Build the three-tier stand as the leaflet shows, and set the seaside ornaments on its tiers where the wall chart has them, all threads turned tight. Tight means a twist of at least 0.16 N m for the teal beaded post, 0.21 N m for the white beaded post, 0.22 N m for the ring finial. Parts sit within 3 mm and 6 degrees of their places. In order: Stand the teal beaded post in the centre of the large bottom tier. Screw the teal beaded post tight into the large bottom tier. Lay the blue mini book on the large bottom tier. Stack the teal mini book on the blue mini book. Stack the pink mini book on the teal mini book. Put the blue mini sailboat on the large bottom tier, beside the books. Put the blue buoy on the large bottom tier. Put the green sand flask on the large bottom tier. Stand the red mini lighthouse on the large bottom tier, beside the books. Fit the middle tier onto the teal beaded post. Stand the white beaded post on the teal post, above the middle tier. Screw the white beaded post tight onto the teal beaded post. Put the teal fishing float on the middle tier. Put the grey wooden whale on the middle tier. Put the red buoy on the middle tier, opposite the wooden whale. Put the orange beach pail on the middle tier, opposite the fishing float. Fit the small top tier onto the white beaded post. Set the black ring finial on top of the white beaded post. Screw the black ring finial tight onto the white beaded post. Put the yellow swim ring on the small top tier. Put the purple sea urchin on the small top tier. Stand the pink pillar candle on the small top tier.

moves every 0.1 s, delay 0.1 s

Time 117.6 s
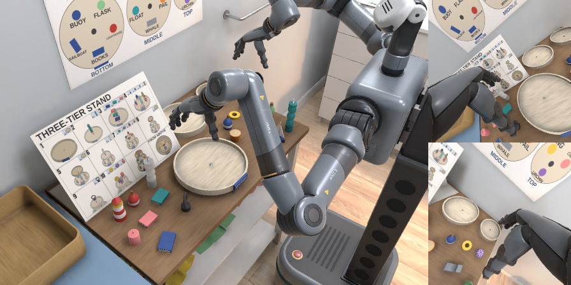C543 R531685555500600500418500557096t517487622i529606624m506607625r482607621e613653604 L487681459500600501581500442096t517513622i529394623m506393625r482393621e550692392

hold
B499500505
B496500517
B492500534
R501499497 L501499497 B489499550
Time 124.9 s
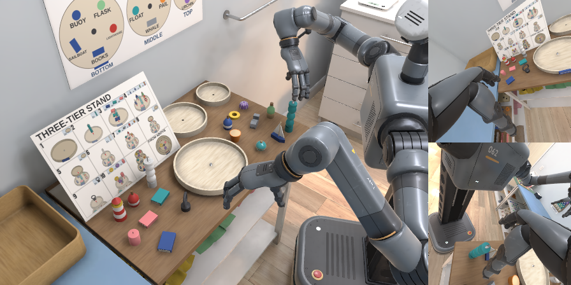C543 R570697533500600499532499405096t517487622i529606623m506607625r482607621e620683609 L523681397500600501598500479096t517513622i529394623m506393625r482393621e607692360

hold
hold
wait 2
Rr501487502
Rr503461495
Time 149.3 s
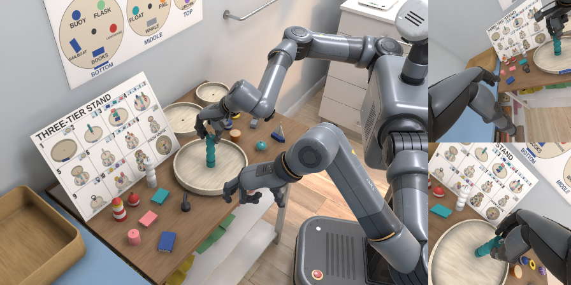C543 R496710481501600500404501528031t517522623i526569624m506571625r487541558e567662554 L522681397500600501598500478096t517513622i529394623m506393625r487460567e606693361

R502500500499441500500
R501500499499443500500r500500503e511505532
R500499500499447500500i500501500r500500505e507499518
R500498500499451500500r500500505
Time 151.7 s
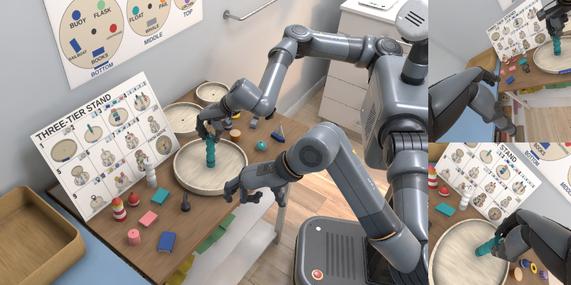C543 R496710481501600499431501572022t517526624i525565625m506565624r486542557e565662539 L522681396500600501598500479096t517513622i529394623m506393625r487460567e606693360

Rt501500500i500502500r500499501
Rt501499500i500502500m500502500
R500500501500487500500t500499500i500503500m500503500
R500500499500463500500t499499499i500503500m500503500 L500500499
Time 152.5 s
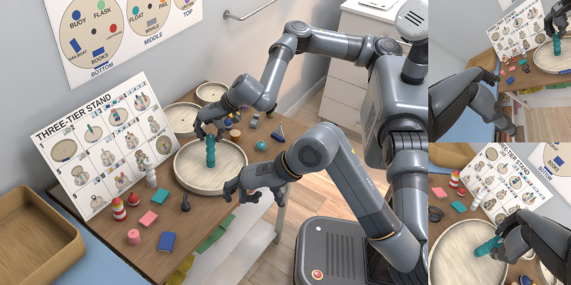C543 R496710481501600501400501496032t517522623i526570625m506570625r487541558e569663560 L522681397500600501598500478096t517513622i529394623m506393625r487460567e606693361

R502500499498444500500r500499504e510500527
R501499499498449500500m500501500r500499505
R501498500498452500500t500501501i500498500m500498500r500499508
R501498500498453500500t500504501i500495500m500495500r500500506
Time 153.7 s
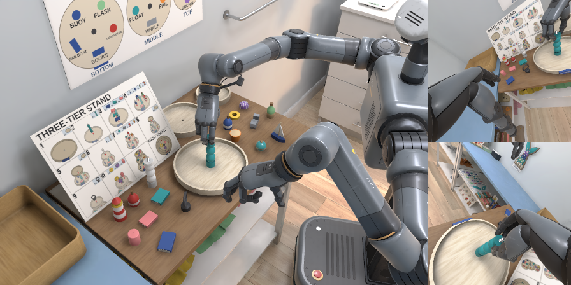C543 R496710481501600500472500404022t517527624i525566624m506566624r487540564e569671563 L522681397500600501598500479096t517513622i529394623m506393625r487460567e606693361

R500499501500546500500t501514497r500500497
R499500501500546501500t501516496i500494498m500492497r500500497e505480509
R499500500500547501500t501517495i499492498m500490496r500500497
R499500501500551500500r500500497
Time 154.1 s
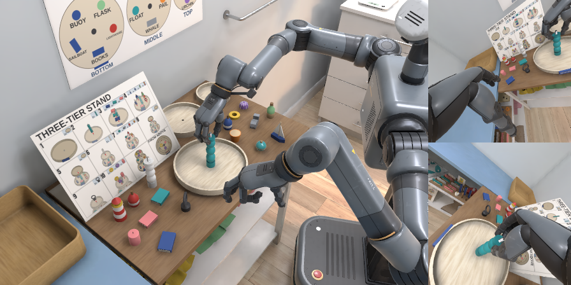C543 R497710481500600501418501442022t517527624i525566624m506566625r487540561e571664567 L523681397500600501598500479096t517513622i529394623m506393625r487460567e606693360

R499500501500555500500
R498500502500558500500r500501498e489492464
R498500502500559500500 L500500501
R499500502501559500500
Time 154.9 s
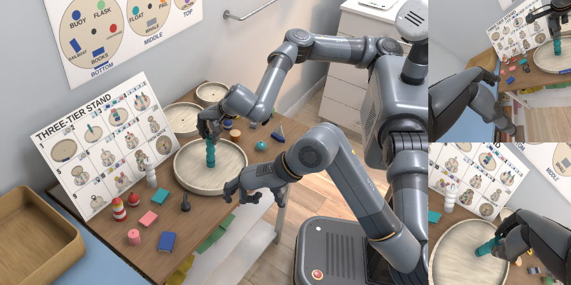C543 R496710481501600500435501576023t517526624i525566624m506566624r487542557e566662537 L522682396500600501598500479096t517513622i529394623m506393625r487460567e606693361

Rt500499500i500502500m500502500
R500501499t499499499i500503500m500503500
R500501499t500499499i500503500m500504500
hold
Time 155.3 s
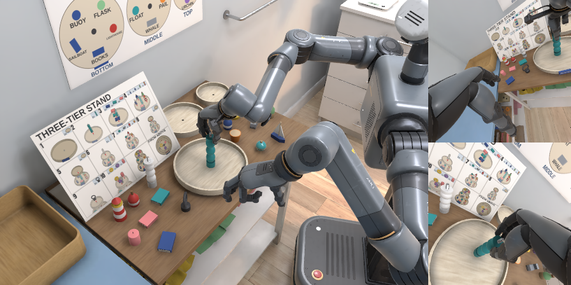C543 R496710481501600500435501576029t517522624i525568624m506568624r487541558e566662537 L522681397500600501598500478096t517513622i529394623m506393625r487460567e606693361

Rt500499500
R500500500500486500500
R500499499499463500500
R500499501499447500500t500501500i500501500r500499503e506498553
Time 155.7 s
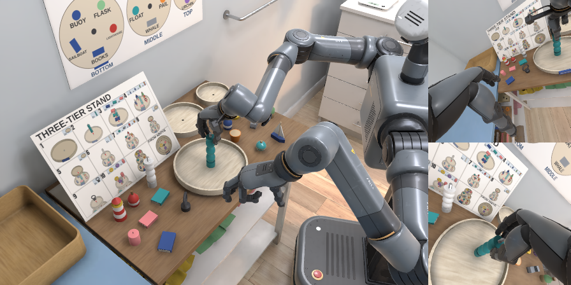C543 R496710481501600500418501557032t517521623i526570624m506570624r487541558e566661545 L522681396500600501598500478096t517513622i529394623m506393625r487460567e606693361

R501499502499441500500r500499506
R502500501499441500500m500501500e512503547
R501500499499443500500r500500505 L500500499
R501500499499445500500e509503525
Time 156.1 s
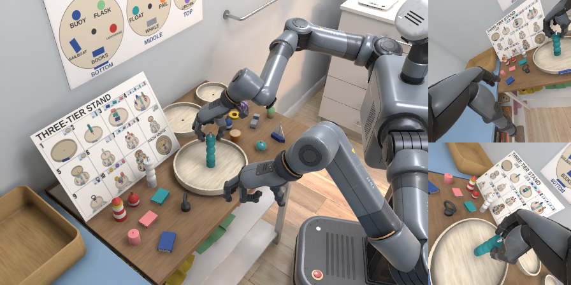C543 R496710481501600501401501484032t517522623i526571624m506571624r487540564e570662564 L522681397500600501598500478096t517513622i529394623m506393625r487460567e606693361

R501500500498449500500r500500502
R500498501498453500500t500501500m500498500r500500501
R500499501499454500500t500505500i500496500m500495500r500500501
R500499499499454500500
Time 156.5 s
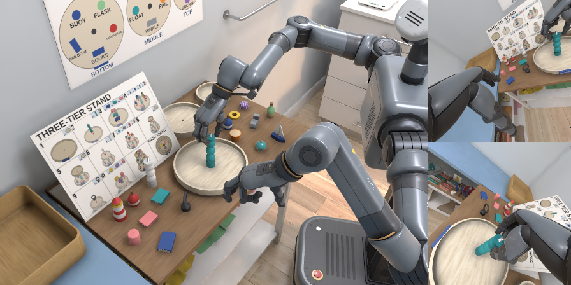C543 R496709481500600500439500421031t517523623i526571624m506570624r487540566e571666566 L523681397500600501598500479096t517513622i529394623m506393625r487460567e606693361

R501499498499460499500t499504500i500499500m500495500e491519476
R501500499499477499500t499504500i500502500m500501500
Rt500505499i500498500m500498499
Rt501512497i500494499m500495498r500500497
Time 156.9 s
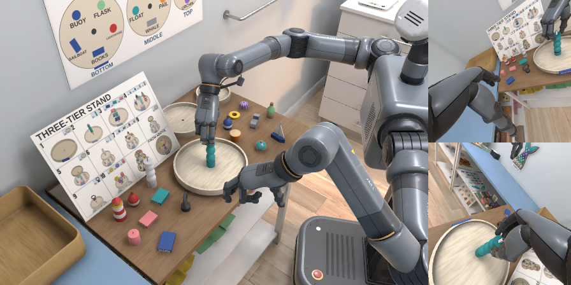C543 R497709481501600499480499402025t517526624i526569624m506568625r487540567e568671560 L522681397500600501598500479096t517513622i529394623m506393625r487460567e606693361

R500500500500506500500t502517495i499491498m500491497
R499500500501524500500r500500497
R499500500501540500500t501514496r500500497
R500500500500546501500t501513497r500500497
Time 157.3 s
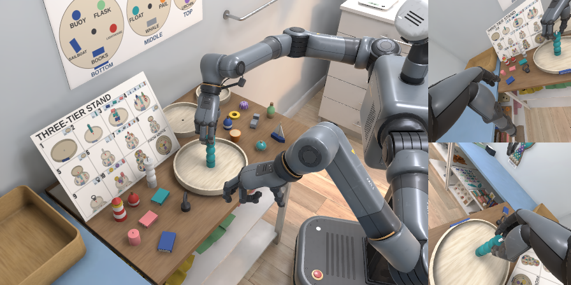C543 R496710481501600500458501409022t518528623i525567624m506566624r487540563e570669565 L522681397500600501598500479096t517513622i529394623m506393625r487460567e606693361

R499500500500546501500t501515496m500491497r500500497e505482509
R499500500500547500500t501517495i499492498r500500497
R499500500500551500500m500491497
R498500501500555500500r500501498e492489475 L500500501
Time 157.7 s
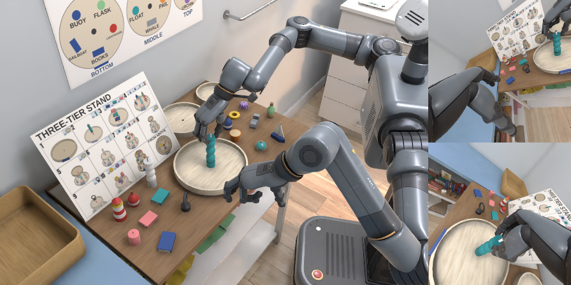C543 R497710481501600500409501459022t517528623i525566624m506566624r487540559e570663565 L523681397500600501598500479096t517513622i529394623m506393625r487460567e606693361

R498501501500557500500r500501498
R498500502501559500500
R498500502501560500500e490499445
R499500502501555500500t501514496i500495499m500494498r500501499
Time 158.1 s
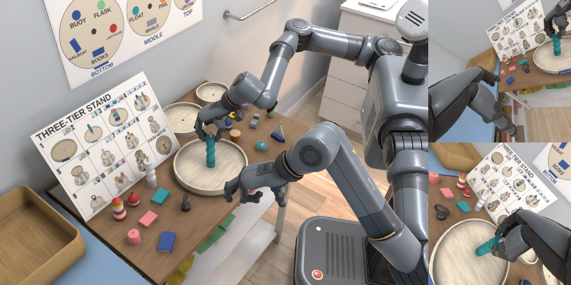C543 R496710480501600499415501552022t517527623i525565624m506565624r487541557e566661546 L523681397500600501598500479096t517513622i529394623m506393625r487460567e606693360

R500500502501534500500t500505499i500499500m500498500r500501500 L499500501
R500500502501512500500t501500500i500501500m500501500r500500501
R500500502500502500500t500499500i500502500m500502500r500499501
Rt500499500i500503500m500502500
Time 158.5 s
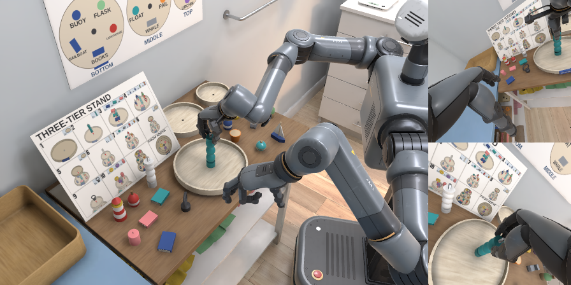C543 R496710481501600500435500576025t518524624i525566624m506566625r487542558e566661537 L522681397500600501598500479096t517513622i529394623m506393625r487460567e606693361

Ri500503500m500503500
R500501499t500500499m500503500 L501500499
hold
hold
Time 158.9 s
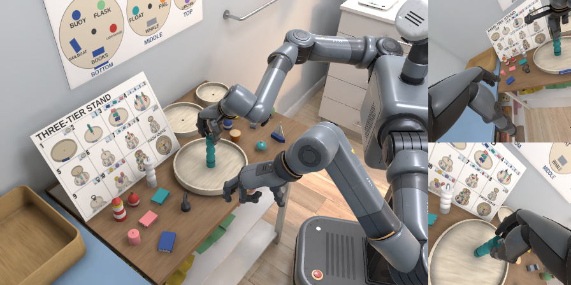C543 R496710481501600500435501576030t518522623i526569624m506569625r487541558e566662537 L522681397500600501598500478096t517513622i529394623m506393625r487460567e606693361

hold
R500500500500495500500
R500500500500475500500t500501500e502494527
R500500500499454500500
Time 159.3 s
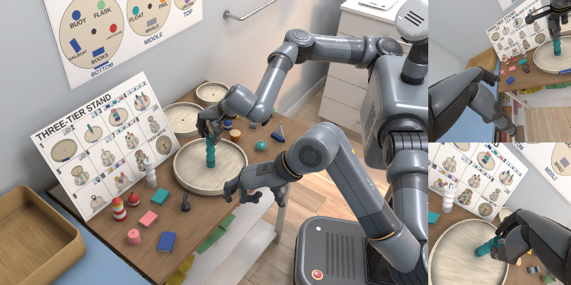C543 R496710481501600500424500564030t518523623i526569624m506570625r487541558e566660542 L522681396500600501598500478096t517513622i529394623m506393625r487460567e606693361

R501500501499443500500r500500502
R502500501499441500500e511503551
R502500501499442500500
R501500500499443500500m500501500r500500501e510505531
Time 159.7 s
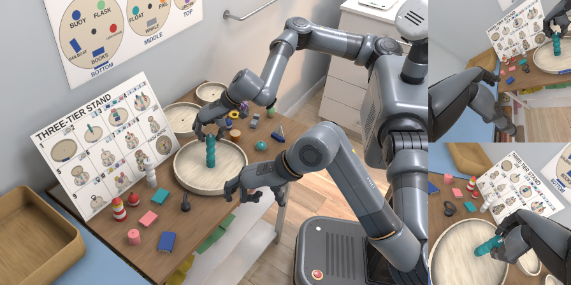C543 R496710481501600500401501484030t518523623i526569624m506570625r487541560e570662563 L523681397500600501598500478096t517513622i529394623m506393625r487460567e606693361

R500499500499447500500t499500500i500501500r500499504e508502520
R500498500499452500500r500499505
R500498500499454500500t499503501i500497501m500495500r500500506
R501500500498454500500t500504501
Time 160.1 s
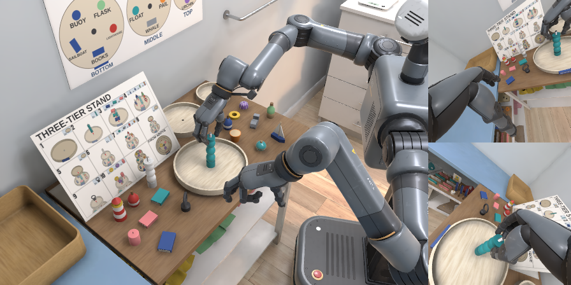C543 R496710481500600501438501421030t517523623i526570624m506570625r487540565e571664567 L523681397500600501598500479096t517513622i529394623m506393625r487460567e606693361

R500499500498455499500t500504500i500496500m500495500e490522478
R501500499499468499500t500505500i500499500m500499500
R501500499500486500500t500502499i500497499m500499499
R501500500t501510498i500494499m500496499r500500498
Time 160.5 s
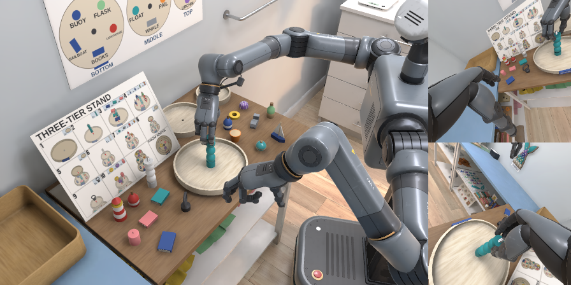C543 R497710481500600500480500402024t517526624i525567625m506567625r487541567e568670560 L523681397500600501598500479096t517513622i529394623m506393625r487460567e606693361

R501500500500501500500t501516495i499491497m500492497r500500497
R500500500500515500500i499492498
R499500500501533500500t501513497i500494499m500494498r500500497
R500500501500544500500r500500497
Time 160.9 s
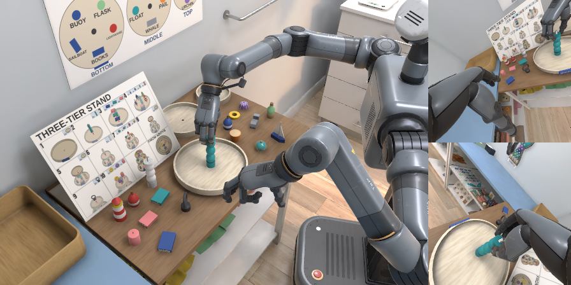C543 R497710481501600500457501409022t517527623i525566625m506566624r487541564e570669564 L523681397500600501598500479096t517513622i529394623m506393625r487460567e606693361

R500500501500546500500t502515496i499493498m500493498r500500497
R499500500500546500500t502517495i499491497m500491497r500500497
R499501500500549500500t502518495e498486492
R499500501500553500500r500501497 L499500501
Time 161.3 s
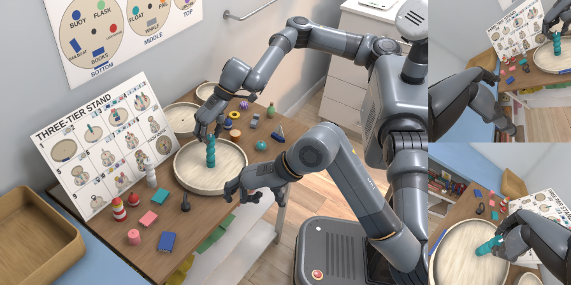C543 R497710480501600500405501468022t517528623i525566624m506566625r487541559e571663566 L523681397500600501598500479096t517513622i529394623m506393625r487460567e606693361

R499500502501556500500
R498501502501558500500r500501498e489491458
R498500502501559501500
R499500502501560501500
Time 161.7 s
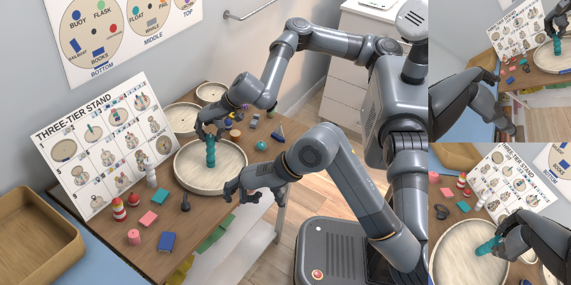C543 R496710480501600500409501542022t517527624i525565624m506565624r487542557e567659550 L523681397500600501598500479096t517513622i529394623m506393625r487460567e606693361

R499500502501546500500t501509498i500496499m500496499
R500500502501522500500t500501500i500501500m500501500
Rt500499500
Rt500499500i500502500m500502500
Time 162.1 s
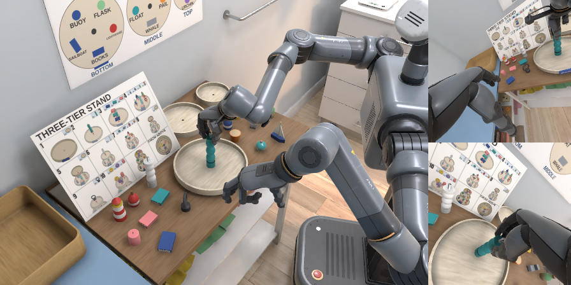C543 R496710481500600500435500576025t517524624i525566624m506566625r487542557e566661537 L522681397500600501598500479096t517513622i529394623m506393625r487460567e606693361

Rt500499500i500502500m500503500
R500501499t500499499i500503500m500503500 L501500500
Rt500499499m500503500
R500500500499490500500 L500500500
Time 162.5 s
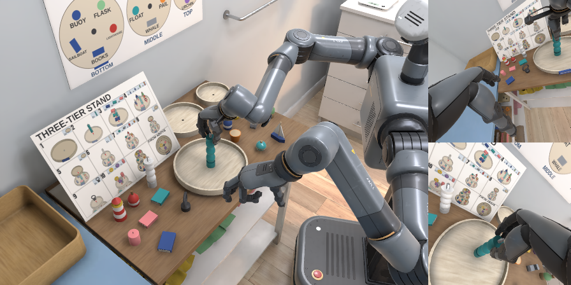C543 R496710481501600500435500576031t517522624i526569624m506570625r487542557e566661537 L523681397500600501598500478096t517513622i529394623m506393625r487460567e606693361

R500499500499468500500e502495534
R500499501499449500500i500501500r500499504
R501500501499442499500r500499505e509500553
R501500500499441500500r500499505
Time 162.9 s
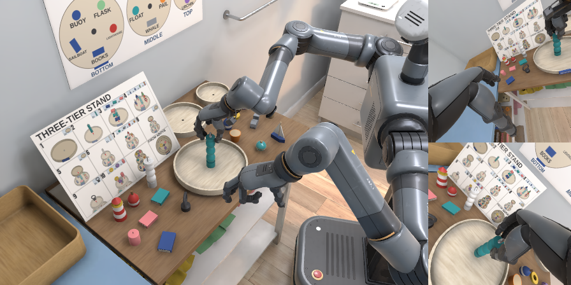C543 R496710481501600500402501521032t517522623i526570624m506571625r487541560e568660555 L522681397500600501598500478096t517513622i529394623m506393625r487460567e606693361

R501500499499442500500i500501500r500499505e512504539
R501500500499444500500t500501500 L500500499
R501498500499449500500r500500503e507501517
R501499500499452500500t500500501m500499500r500500502
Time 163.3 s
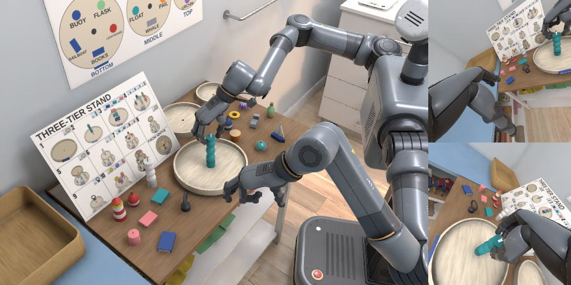C543 R496710481501600501423501436032t517523623i526571624m506571625r487540566e572662567 L522681397500600501598500479096t517513622i529394623m506393625r487460567e606693361

R500498499498454500500t500504500i500496500m500495500
R500500499498454499500t500505500
R500499500499457500500t500505500i500496500m500495500e491525478
R501500500499473500500t500504500i500501500m500499500
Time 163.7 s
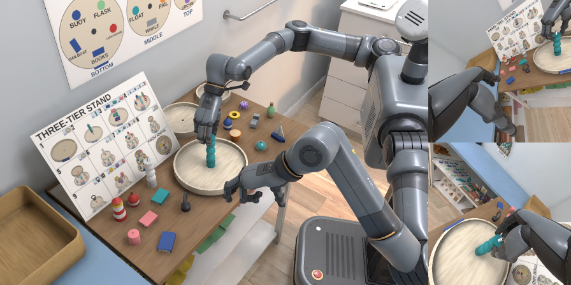C543 R496710481500600500472500404025t517526624i525568625m506566625r487540567e569669562 L522681397500600501598500479096t517513622i529394623m506393625r487460567e606693361

Rt500503499i500499500m500498499
Rt500510497i500495499m500495498r500500498
R501500499500504500500t501516495i499491498m500491496r500500497
R500500499500520500500t501516495m500490496r500500497
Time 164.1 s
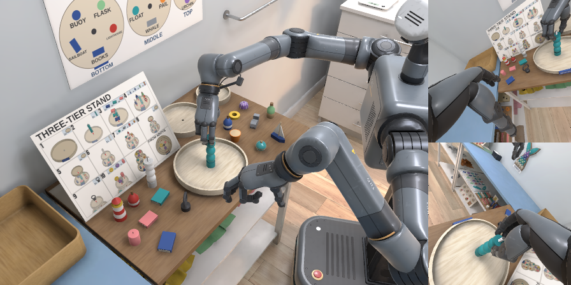C543 R496710481500600499478499402022t517527623i525567624m506566624r487540565e568671561 L522681397500600501598500479096t517513622i529394623m506393625r487460567e606693361

R500499500501537500500t502517495i499492498r500500497
R500499500501545500500r500500497
R500500500500546500500r500500497e506478510
R500500500500546500500r500500497
